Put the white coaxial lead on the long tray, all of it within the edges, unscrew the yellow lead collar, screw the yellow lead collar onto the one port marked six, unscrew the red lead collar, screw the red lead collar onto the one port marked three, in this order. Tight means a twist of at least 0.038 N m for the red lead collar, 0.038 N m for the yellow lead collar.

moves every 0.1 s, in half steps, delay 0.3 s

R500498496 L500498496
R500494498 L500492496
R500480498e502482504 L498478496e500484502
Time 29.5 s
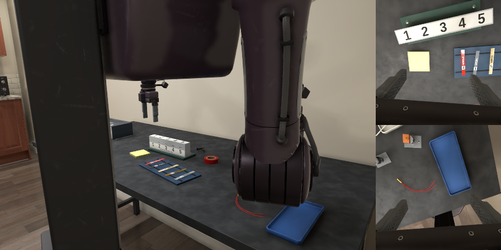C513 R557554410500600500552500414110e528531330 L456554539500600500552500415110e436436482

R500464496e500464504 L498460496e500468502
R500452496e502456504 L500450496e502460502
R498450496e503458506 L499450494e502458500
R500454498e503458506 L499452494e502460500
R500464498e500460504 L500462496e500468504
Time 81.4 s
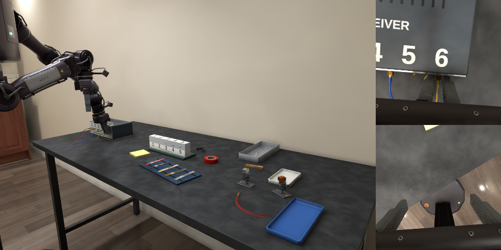C513 R390539529500600500536500407110e347516455 L376590622517597520575500434014e305475618

L511472487
L503450492e494474517
L494458501
L485486510
L487522509
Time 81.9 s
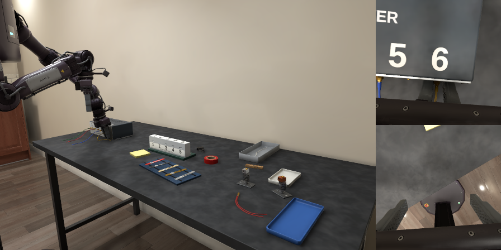C513 R390539529500600500536500407110e347516455 L377595621517597520575500434014e307478616

L494546503
L503538494
L513512487
L513474487
L505448491498500496500
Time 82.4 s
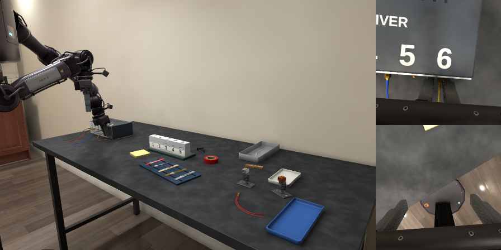C513 R390539529500600500536500407110e347516455 L376595622518597519575500434014e307477617

L501460494489500487500
L496482496481500476500
L496496498477500470500
L498498498475502470500
L500498498475502470500
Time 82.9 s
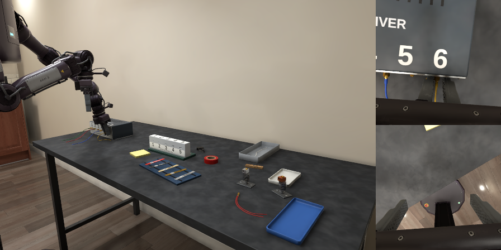C513 R390539529500600500536500407110e347516455 L377591621520597516575495434014e304475618

L502496498477500474500
L500496498486500483500
hold
hold
hold
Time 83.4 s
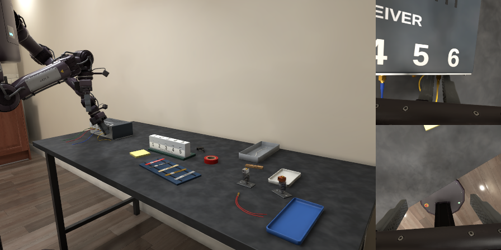C513 R390539529500600500536500407110e347516455 L377590621545589494569461439014e294473620

L500498498500500500486
hold
hold
hold
hold
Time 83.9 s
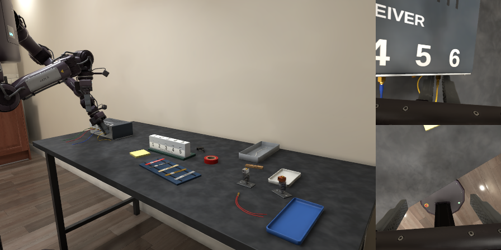C513 R390539529500600500536500407110e347516455 L378590621548587492568458440014e294473619

hold
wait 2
L498496498511500513500
L496496498523500524500e526496503
L496496498525500528500
L496496498525500528500
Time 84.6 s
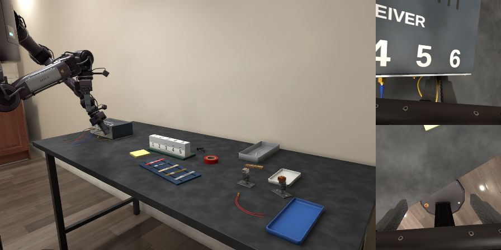C513 R390539529500600500536500407110e347516455 L377590621548588492568458440007e294473619

L496498498525500528500
L496498498523500526500
L498496498516500516500
hold
hold
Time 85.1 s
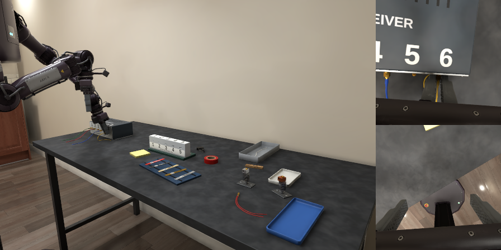C513 R390539529500600500536500407110e347516455 L377590621524596513575490434008e302474619

hold
L498498496500502500510
L498498496500502502506
hold
hold
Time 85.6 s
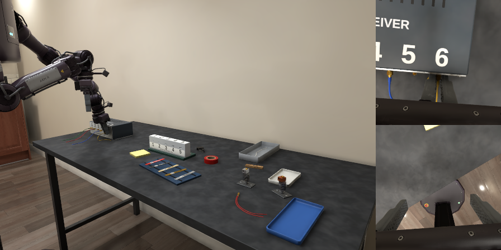C513 R390539529500600500536500407110e347516455 L377590621518597519575500434008e305475618

hold
hold
hold
hold
hold
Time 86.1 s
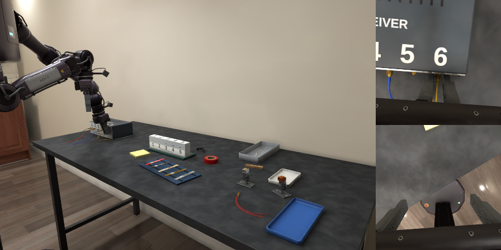C513 R390539529500600500536500407110e347516455 L377590621517597519575500433014e306475618

hold
L498484496
L493464493
L482454498
L463458514
L445472534
L431488549
L424496560
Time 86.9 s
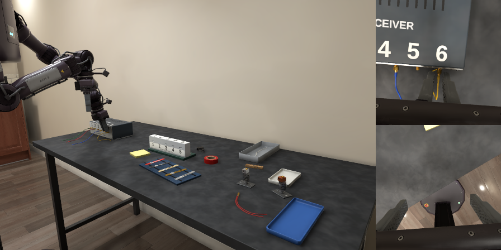C513 R390539529500600500536500407110e347516455 L375584621517597519575500433014e302472620

L424498562
L422498562
L424498562
L442496546
L472496519
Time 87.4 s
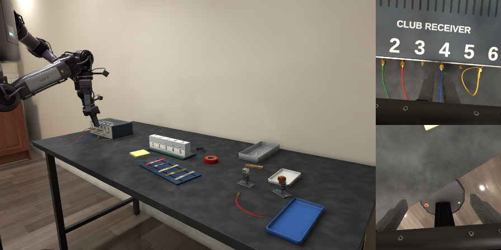C513 R390539529500600500536500407110e347516455 L356581635517597519575500433014e289462623

hold
L500498498
hold
L502508502
L507528507
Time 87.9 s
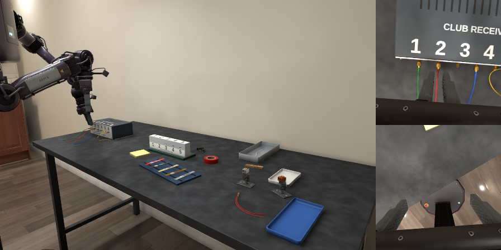C513 R390539529500600500536500407110e347516455 L344581645517597519575500433014e283456623

L509536509
L509530507e524524498
L505520506e518516498
L502514502e514514499
L500510498
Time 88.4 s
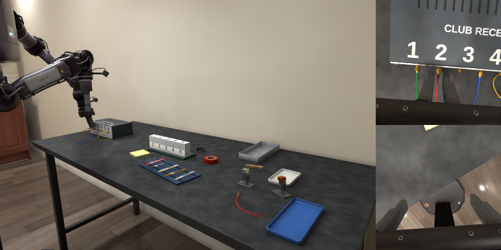C513 R390539529500600500536500407110e347516455 L346586647517597519575500433014e286461623

hold
L498500498
hold
hold
L498496498500500498486
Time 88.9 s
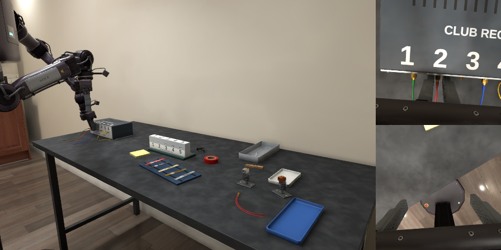C513 R390539529500600500536500407110e347516455 L347590648517597519575500433014e289464622

hold
hold
L500498498
hold
hold
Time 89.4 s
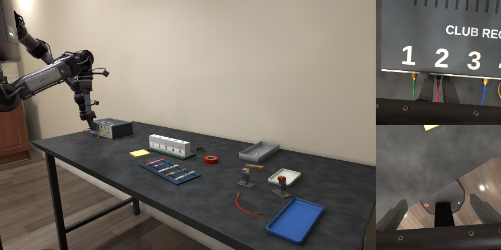C513 R390539529500600500536500407110e347516455 L347590648518597519575499433008e289463622

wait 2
L500498498491500489500
L500498498479500476500
L500498496475500472500
L500498498477498474500
L500498498486498485500
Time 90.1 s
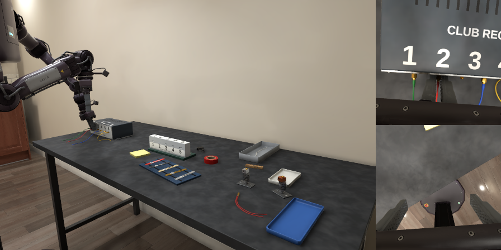C513 R390539529500600500536500407110e347516455 L347590648523596514574491434007e288463622

hold
hold
hold
L500498498500500498510
L500498498500500498507
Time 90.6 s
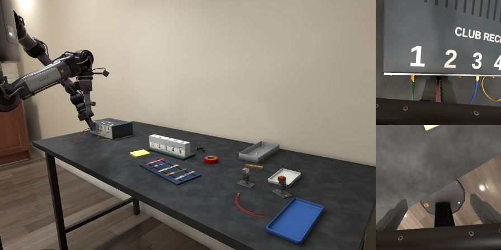C513 R390539529500600500536500407110e347516455 L347590648537593501572472437007e285463622

hold
hold
hold
hold
hold
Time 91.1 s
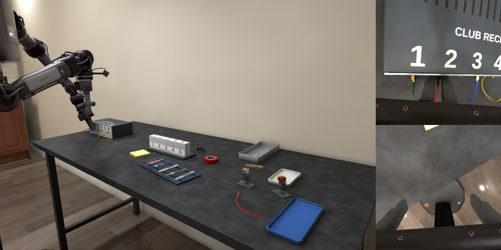C513 R390539529500600500536500407110e347516455 L347590648538592501572471437014e285463622

hold
L498498498
hold
L498498498502500502500
L498498496511500513500
L498498496521500524500
L503498494525500528500
L507500491523500526500
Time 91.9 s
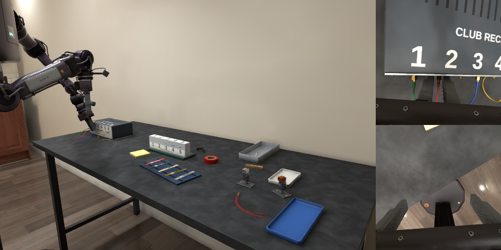C513 R390539529500600500536500407110e347516455 L347590648536593503572474436014e285463622

L505520493514500517500
L504542496
L494536501
L485510508
L485474510
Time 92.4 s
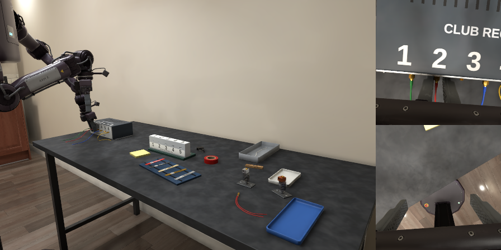C513 R390539529500600500536500407110e347516455 L348593648517597520575501434015e290465622

L494452501
L503462494502500500500
L513488487
L513522487
L506542495e527530493
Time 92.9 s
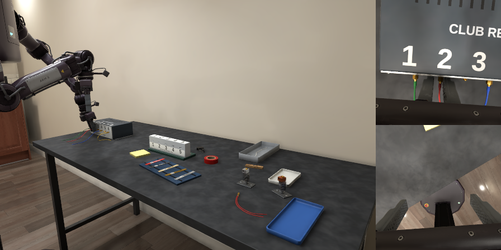C513 R390539529500600500536500407110e347516455 L346591649517597519575500434015e289465622

L494532503
L485506510
L485474510
L492454501
L501462494
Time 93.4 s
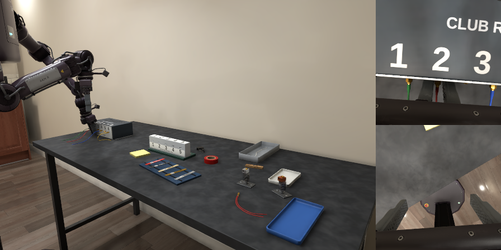C513 R390539529499600500536500407110e347516456 L347596648517597519575500434014e292468621

L511488487
L513520487
L506542495
L494532503
L485506510
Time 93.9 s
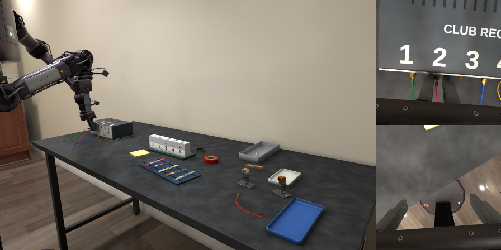C513 R390539529500600500536500407110e347516455 L347591648517597520575500434015e289464622

L485474510
L492454501
L503462494
L511488487
L511520487
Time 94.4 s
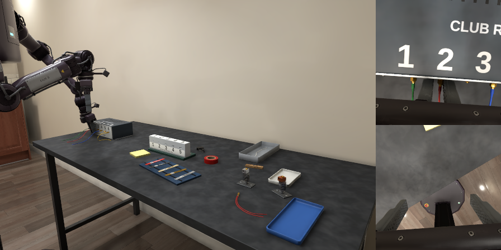C513 R390539529499600500536500407110e347516455 L346593649517597519575500433015e290466622

L504542496
L494532503
L485506510
L485472510
L492452501
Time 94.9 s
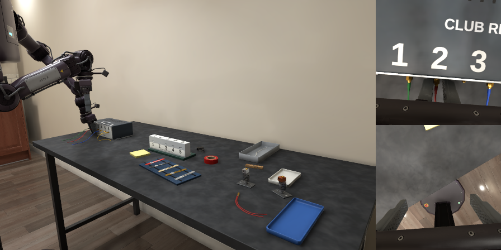C513 R390539529500600500536500407110e347516456 L347596648517597519575500434014e291468621

L498464498
L504486496
L504496496
L504498496
hold
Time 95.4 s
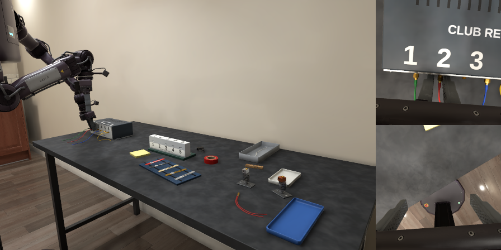C513 R390539529500600500536500407110e347516455 L346590649517597519575500434014e288464622

hold
hold
L503496494
L507500489
L505518491
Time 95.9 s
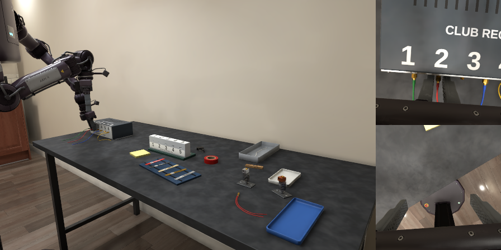C513 R390539529500600500536500407110e347516455 L347590648517597519575500434014e288464622

L501536494e523526494
L494528501e518518496
L485506510
L485478510
L492460501
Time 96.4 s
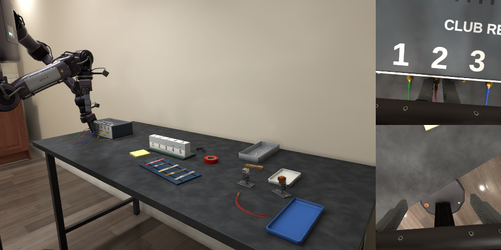C513 R390539529500600500536500407110e347516455 L347595648517597519575500434015e291467621

L498468498
L501488494
L504496496
hold
L502498498
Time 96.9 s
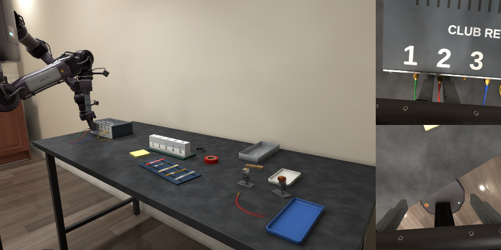C513 R390539529500600500536500407110e347516455 L346590649517597519575500434014e289463622

hold
L498498496502500502500
L496500496511500511500
L496502496520500522500
L498500498523500528500
